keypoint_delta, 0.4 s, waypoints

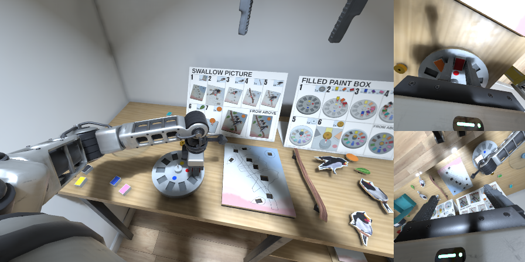R 127 35 257, 0 100 0, -91 0 42, 110. L -2 474 321, 0 100 0, -2 0 -100, 28. Base. Head 25 42. Camera 510, 0 67 74, 100 0 0

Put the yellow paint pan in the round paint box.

L499489500500499500500499500 B500500500
